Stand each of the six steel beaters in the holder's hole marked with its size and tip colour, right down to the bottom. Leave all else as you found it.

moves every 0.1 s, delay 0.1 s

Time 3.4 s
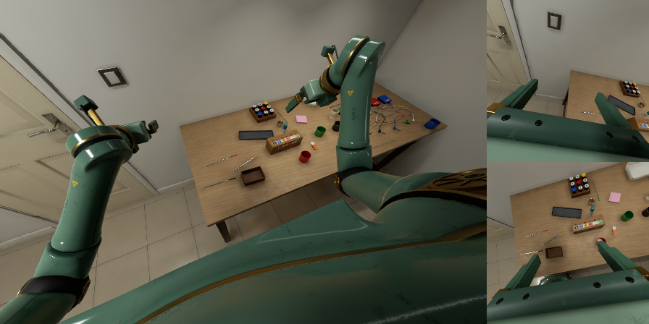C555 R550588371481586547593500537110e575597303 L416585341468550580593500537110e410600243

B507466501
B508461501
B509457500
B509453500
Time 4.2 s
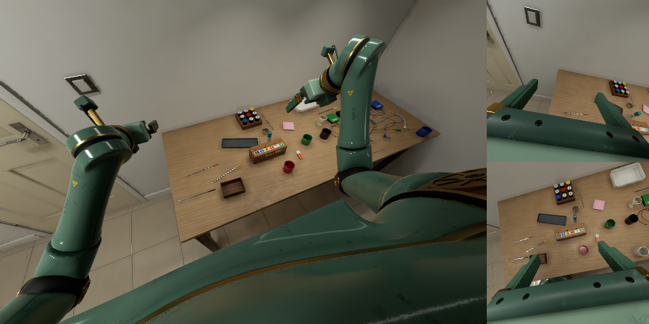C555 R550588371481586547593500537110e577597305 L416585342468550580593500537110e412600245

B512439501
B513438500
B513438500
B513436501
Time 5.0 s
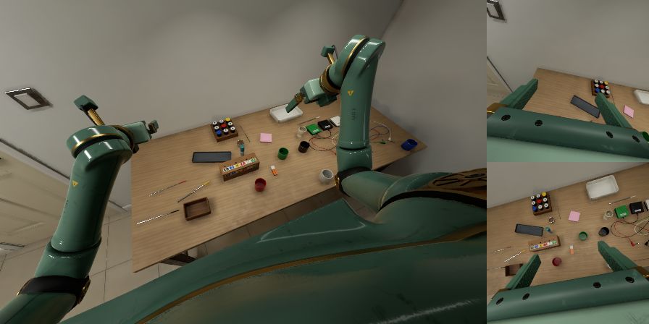C555 R550588370481586547593500537110e574597302 L416585341468550580593500537110e409600243

R500499499 B512442501
B511445501
B511447501
B510451500
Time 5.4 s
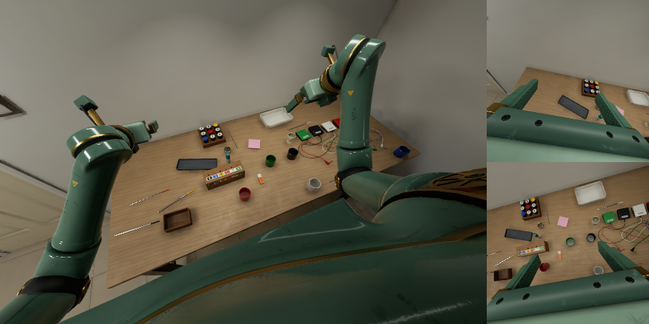C555 R550588370481586547593500537110e574597302 L416585341468550580593500537110e409600243

B509456500
B508459500
B507464501
B507469501
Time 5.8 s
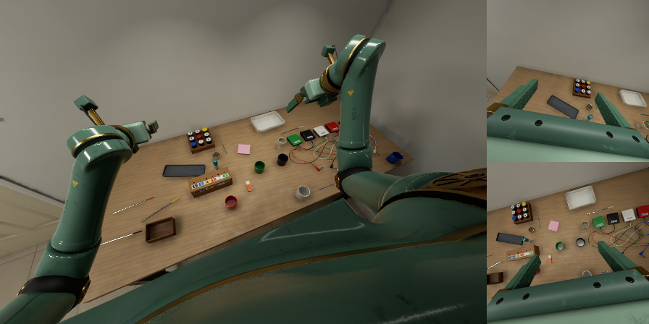C555 R550588370481586547593500537110e576597303 L416585341468550580593500537110e411600244

B506474500
B504478500
B503484500
B502489500
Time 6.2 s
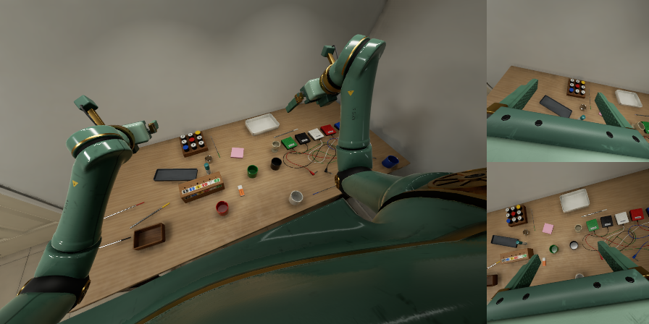C555 R550588370481586546593500537110e574597302 L416585341468550580593500537110e409600243

hold
hold
hold
hold
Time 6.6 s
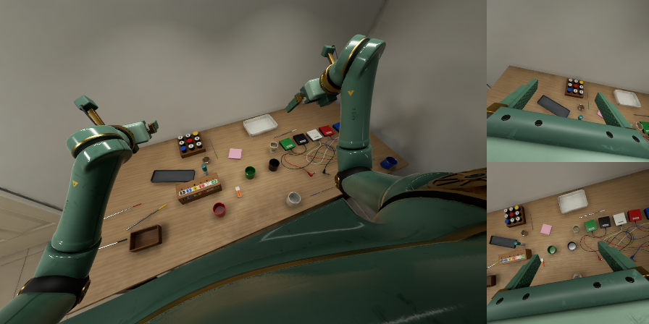C555 R550588370481586547593500537110e574597302 L416585341468550580593500537110e409600243

hold
hold
hold
hold
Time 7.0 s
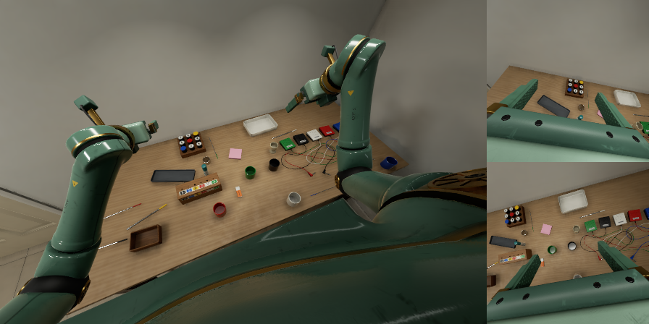C555 R550588370481586547593500537110e574597302 L416585341468550580593500537110e409600243

hold
R500503500e496504500 L500503500e500503500
R500507500e492510501 L500507500e500508500
R500512500e492514501 L500512500e500513500
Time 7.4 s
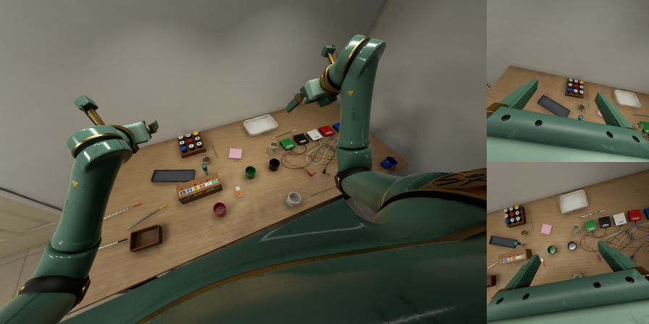C555 R550588371481586547593500537110e573598303 L416585342468550580593500537110e409600243

R500515500e496517501 L500515499e500517501
R500520499e498521501 L500519499e500520501
R500523499e499524500 L500523500e500523500
R500527500e497526498 L500527500e499524498
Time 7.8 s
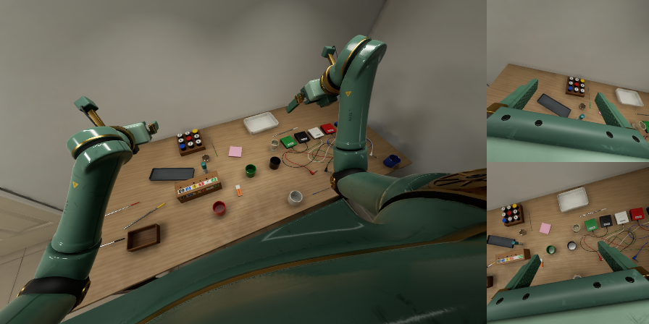C555 R550588370481586547593500537110e572598302 L417585341468550580593500537110e410600243

R500527500e497526498 L500528500e499524498
R500524500e500523500 L500524499e500523500
R500521500e503521501 L500521499e500523501
R500520500e503521502 L501520500e500522502
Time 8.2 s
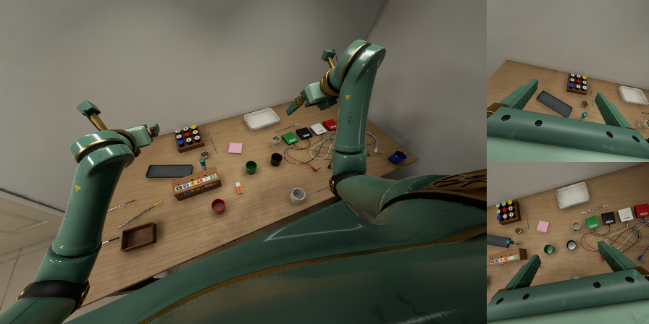C555 R551590369481586547593500537110e571599301 L417587340468550580593500537110e410601241

R500521499e502522501 L500522500e500523502
R500522499e502522501 L500522500e500523501
R500522500e503522501 L500522500e500523502
R500521500e503521502 L500521500e500523502
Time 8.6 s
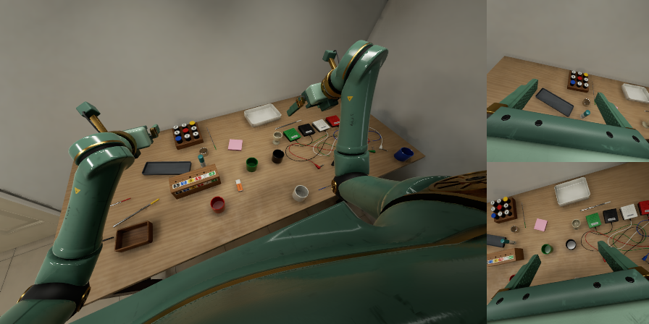C555 R551590368481586547593500537110e573599300 L417587339468550580593500537110e410601240

R500523500e502523501 L500523499e500524501
R500522500e503522502 L500522499e500524501
R500522499e503522502 L500522500e500524502
R500523499e503523501 L500523500e500524502
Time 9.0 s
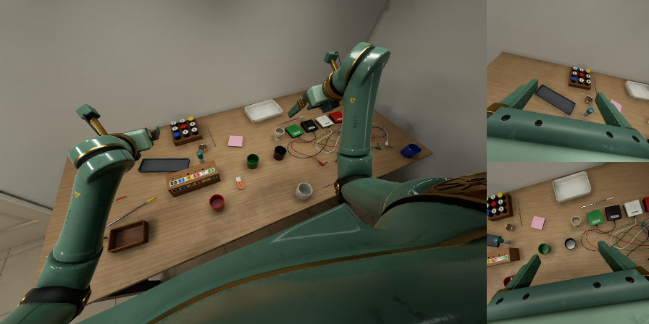C555 R552590366481586547593500537110e574599299 L418587337468550580593500537110e411602239

R500522500e504522502 L500522500e500524502
R500522500e504522502 L500522500e500524502
R500521500e504521503 L500520500e501524503
R500521500e504521503 L500521499e501524503
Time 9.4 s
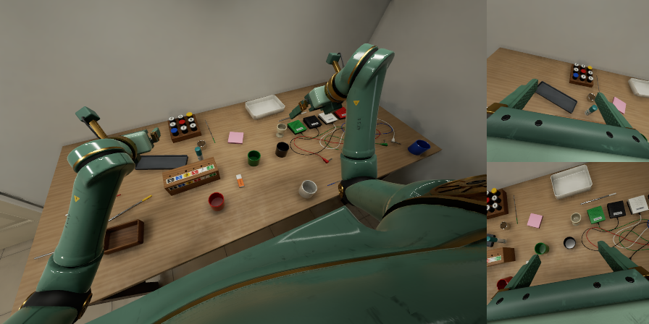C555 R553590364481586547593500537110e577599297 L419587335468550580593500537110e412602238

R500521500e504521503 L500521499e500524503
R500523499e503523502 L500523500e500525502
R500522499e504522502 L500522500e500525503
R500522499499500500500e504522503 L500522500e500525503
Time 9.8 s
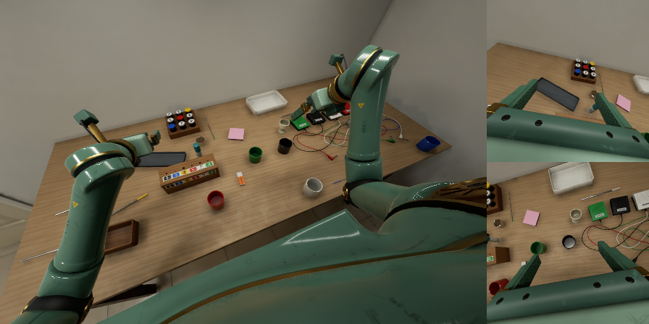C555 R554590362481586547593500537110e579599295 L420587333468550580593500537110e413603236

R500523500e504522502 L500522500e500525503
R500522500e503522501 L500522500e500524503
R500521500e504522501 L500521499e501524503
R500520499e504521502 L500520499e501524503
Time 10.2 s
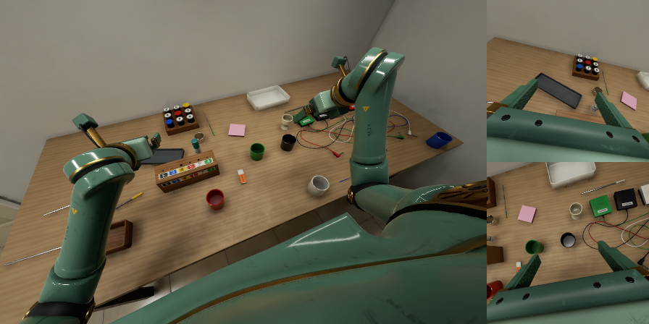C555 R555590359481587546593500537110e582599293 L421587330468550580593500537110e414604234

R500518499e506520503 L500518499e501524505
R501515499e509518505 L500515500e502524507
R501511500501500500500e508513505 L500511500e502519507
R500507500e505508502 L500506500e501511504
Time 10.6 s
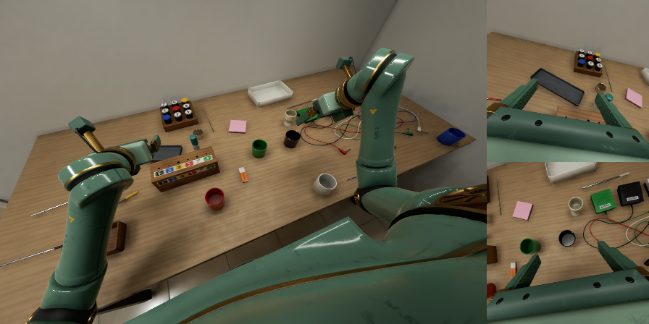C555 R556588355481587546593500537110e587598291 L423585326468550580593500537110e416606233

R500502499e501503500 L501501499e500504501
hold
L500501499
hold
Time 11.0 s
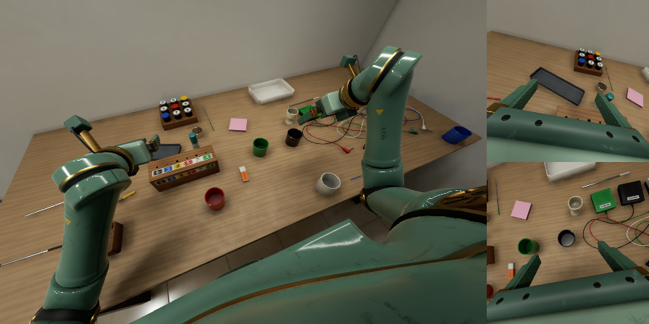C555 R557587354481586547593500537110e588597291 L423584325468550580593500537110e416605233

hold
hold
R500500500500499499500
R501499502502497497500
R502498505504495493500
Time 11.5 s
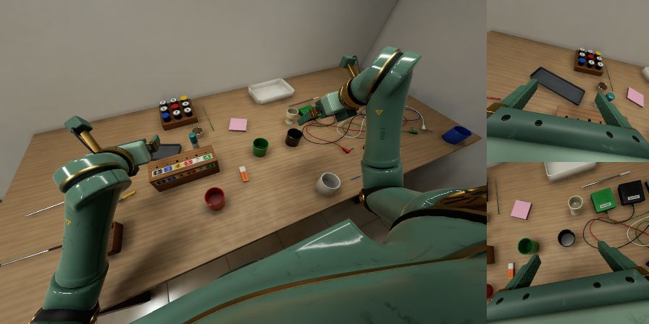C555 R557587354482586547592499538110e588597291 L423584325468550580593500537110e416605232

R503497507505492489500
R505495510507489485500
R506493513509485482500
R506491515510482477500
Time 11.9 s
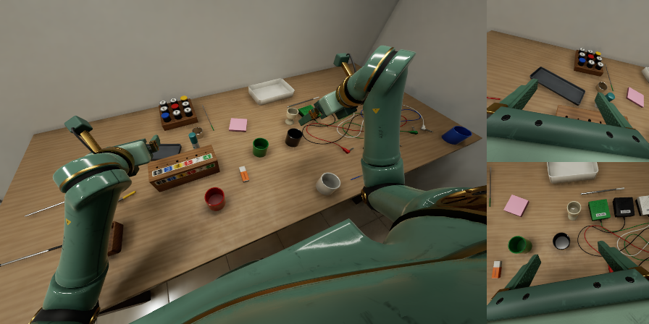C555 R558586357488585551587483547110e589596292 L423584325468550580593500537110e416605232

R506488517511480473500e503493507
R506484520512478469500e503493508
R505481522513476465500e504492508
R503478523513474460500e506490508
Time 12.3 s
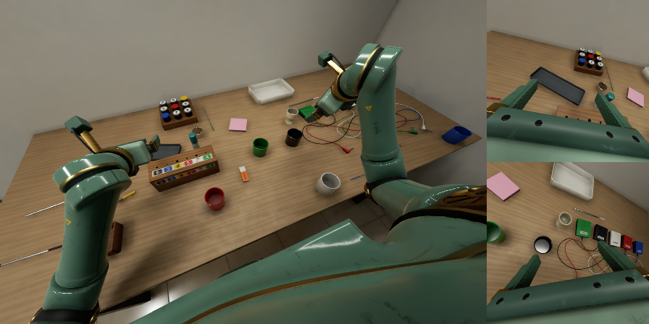C555 R560581364503578563557447563110e590593295 L423584325468550580593500537110e416605232

R500473524513473455500e506489508
R497468524513472450500e507488508
R492465523513471446500e508487508
R486463521513472441500e509487507
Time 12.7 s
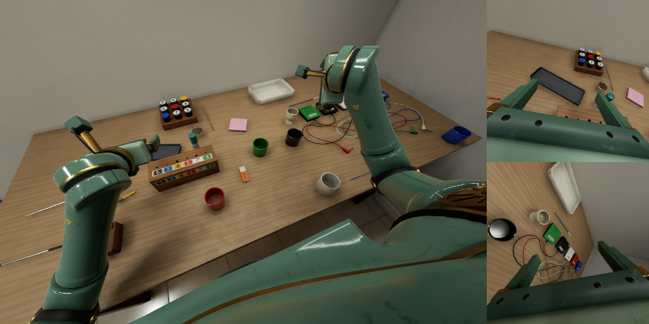C555 R560571375519557580487421559110e593588299 L423584325468550580593500537110e416605232

R480461519514473437500e510486507
R473460515514474433500e511485506
R466462510515476429500e512484505
R460464504519479425500e514483502
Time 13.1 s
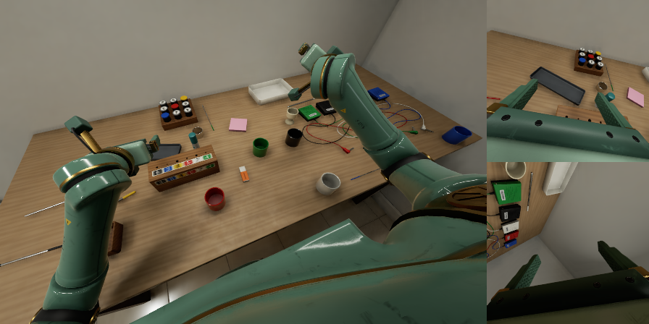C555 R552555383519521596411462526110e597581303 L423584325468550580593500537110e416605232

R458469495526484426500e519484497
R456477484532486431500e522484492
R450491472535485435500e524484488
R442508461535483436500e524481488
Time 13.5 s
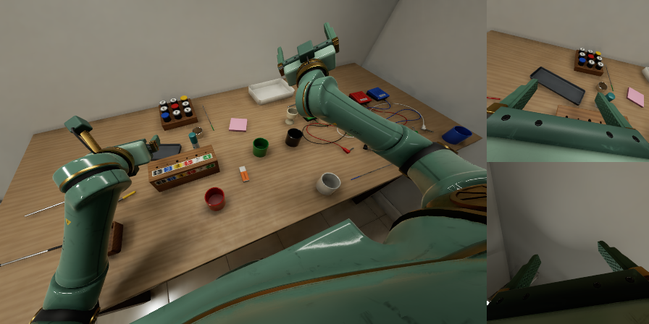C555 R536542381495477597418556509110e604574302 L423584325468550580593500537110e416605232

R441525455533480439500
R448540454529478442500
R459554456525477444500
R471557461524479445500e518469496
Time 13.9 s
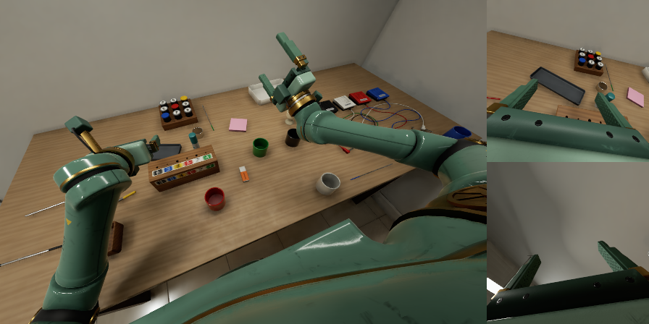C555 R513551364442463572483593534110e613567298 L423585325468550580593500537110e416605232

R484552471525481445500e514465500
R498545481526483446500e513464499
R514542489525484449500e511466496
R529541493523484450500e511467492
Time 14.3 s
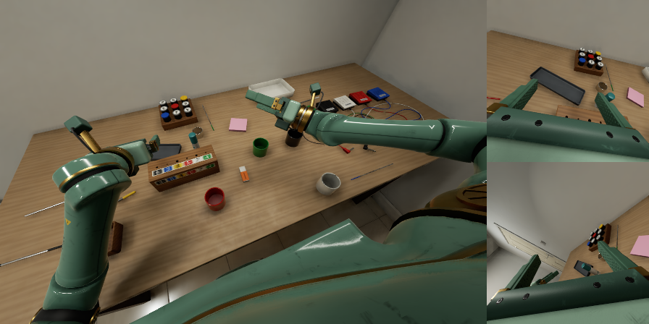C555 R505572351411501545535565567110e619554297 L423584325468550580593500537110e416605232

R542540498521486452500e512473488
R552537499519486454500e513476485
R561535500515486456500
R568529500512487458500
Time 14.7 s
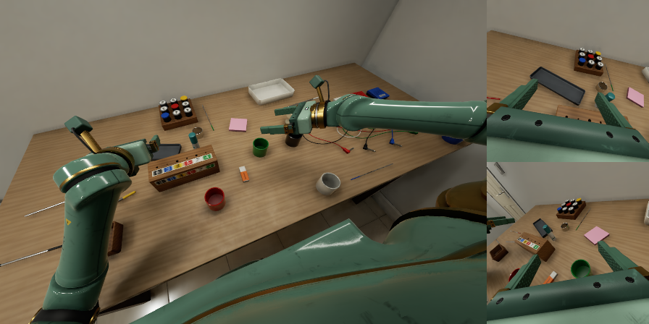C555 R521589350420549534544509589110e624542292 L423584325468550580593500537110e416605232

R573525498509487460500
R575520496506488462500e510491478 Le500500500
R573515493503489465500e509496479
R573511490501489467500e509500478
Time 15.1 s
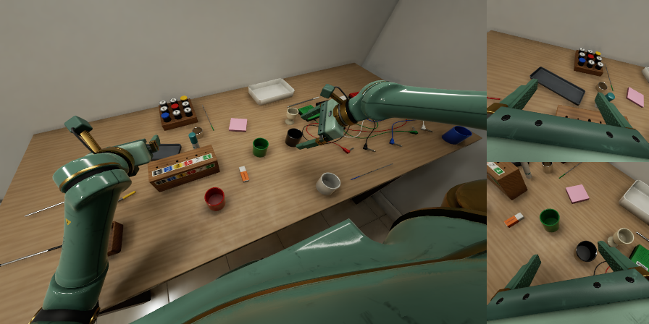C555 R550600350450581532521476595110e628536284 L423584325468550580593500537110e416605232

R570510486499489470500e509502477
R562506484497490474500e507504479
R557504483495491476500e505504483
R551503482494492479500e505506483
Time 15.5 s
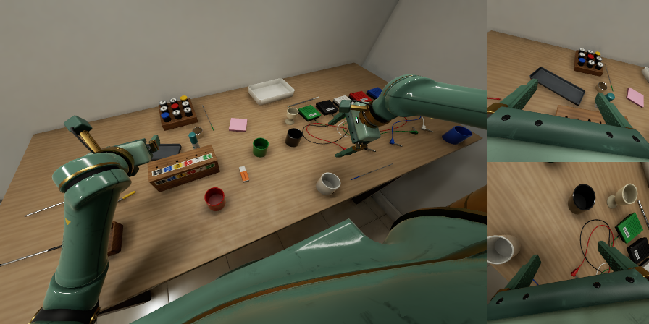C555 R582604344487596526491473596110e632537272 L423584325468550580593500537110e416605232

R546502482494492482500e503507485
R541502483493493484500e503508487
R535501484493493486500e502508489
R529500486494494488500e502509490
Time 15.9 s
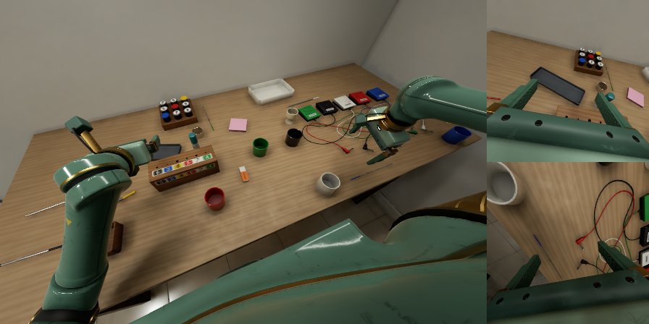C555 R599605338507598518476484596110e633539267 L423585325468550580593500537110e416605232

R523500487495495490500e501507492
R519500489495496492500e501505494
R515501491496497494500e501504495
R511500494497498496500e500504496
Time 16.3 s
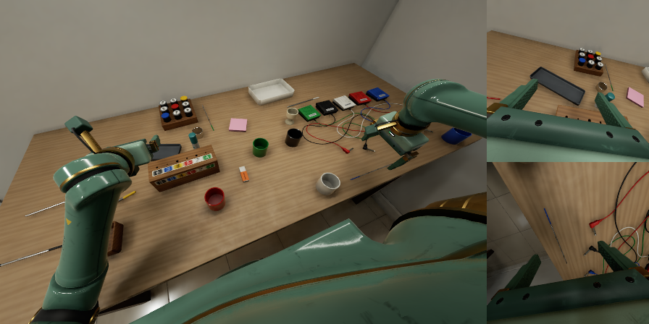C555 R610605333520597512466496594110e634542263 L423585325468550580593500537110e416605232

R506500495498498498500
R503499497499499499500
R500499499
hold
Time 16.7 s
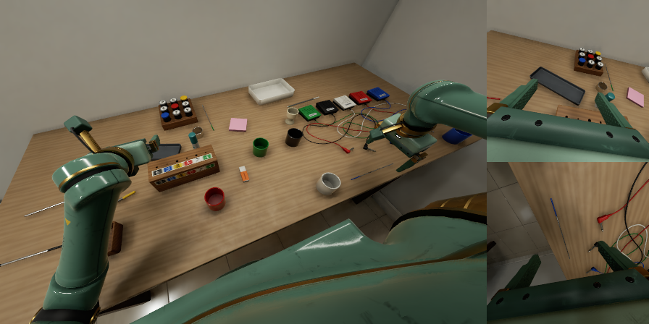C555 R613605331524597510464500593110e634543262 L423584325468550580593500537110e416605232

hold
R500502499500500500460
R500511497500500500460
R499522495500500500460
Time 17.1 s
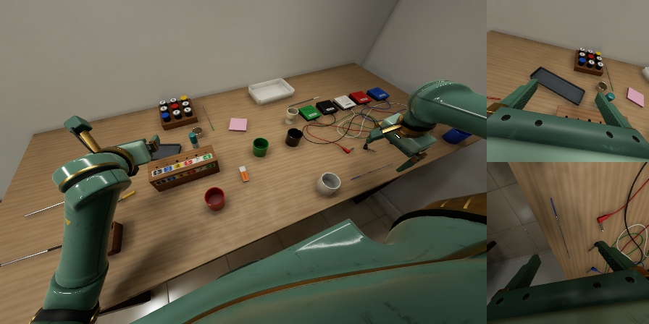C555 R613605331524597509464500593098e634543262 L423584325468550580593500537110e416605232

R499532493500500500462
R499536492e499504501 Le500499500
R499532494e498506503
R499524497
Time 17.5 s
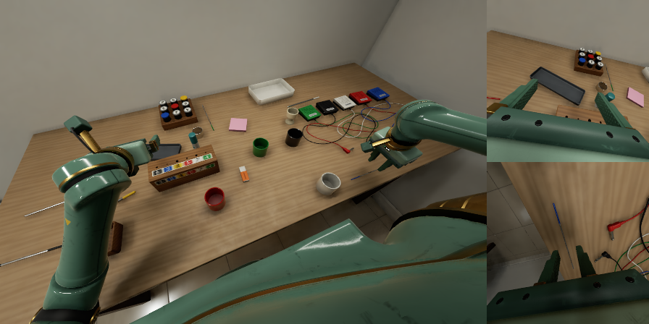C555 R613617328524597509464500593032e634543263 L423584325468550580593500537110e416605232

R500516499
R500511499
R500507499e500495506
R500505499e500493506
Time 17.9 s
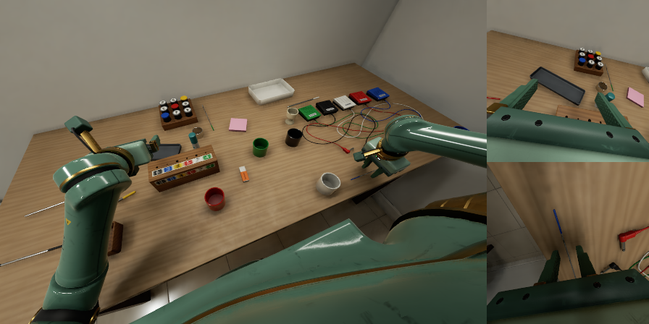C555 R612626328524597509464500593032e633544265 L423584325468550580593500537110e416605232

R500504500
R500504500
hold
hold
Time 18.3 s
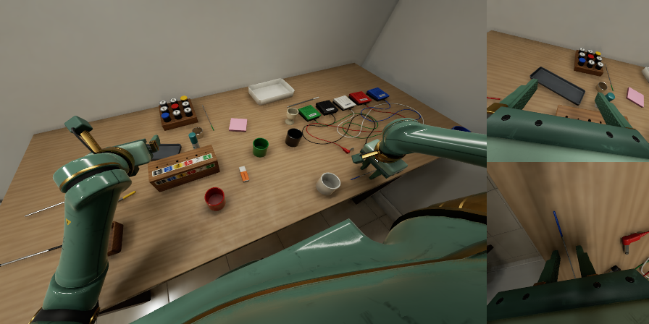C555 R612628328524597509464500593032e633542267 L423584325468550580593500537110e416605232

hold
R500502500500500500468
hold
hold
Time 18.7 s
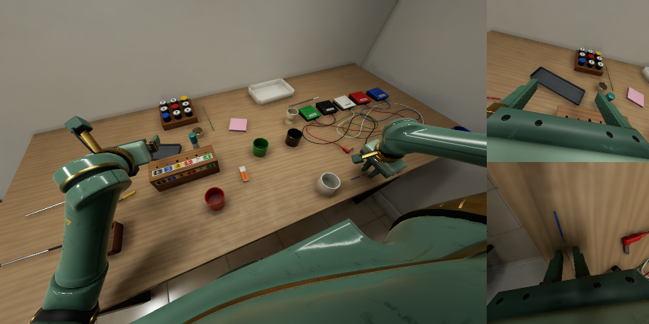C555 R612628328524597509464501593002e633542267 L423584325468550580593500537110e416605232

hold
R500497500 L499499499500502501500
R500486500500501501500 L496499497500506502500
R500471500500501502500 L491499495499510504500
